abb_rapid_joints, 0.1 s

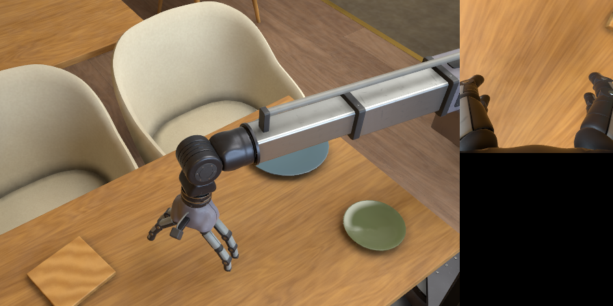R joints -78 193 190 3 -83 46, 221 879 44, -3 14 -99, 85 52 5, 126, tips 19 -89 137, 18 89 137, -18 89 137, -18 -89 137. Torso joints 707. Camera -328 1168 972, 57 -40 -72, -58 -82 0
MoveAbsJ [-78.1,193.0,190.3,3.4,-82.5,46.0], vmax, fine, tool0;
g_MoveTo 126.1;
Set_thumb [18.9,-88.6,136.8];
Set_index [18.4,88.6,137.1];
Set_middle [-18.4,89.3,137.2];
Set_ring [-18.4,-89.3,137.0];
Set_torso [707.4];

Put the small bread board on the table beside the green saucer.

MoveAbsJ [-77.2,216.7,214.0,4.1,-81.1,49.0], vmax, fine, tool0;
g_MoveTo 126.0;
Set_thumb [18.9,-88.5,137.3];
Set_index [18.4,88.2,137.5];
Set_middle [-18.4,88.8,137.3];
Set_ring [-18.4,-88.4,137.1];
